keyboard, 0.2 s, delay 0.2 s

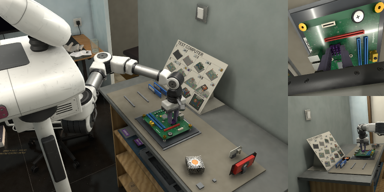R 138 770 956, 1 100 1, -86 1 -52, 23. Base. Camera 827, 0 55 84, 100 0 0

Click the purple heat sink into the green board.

> d1 r18 w1 x23
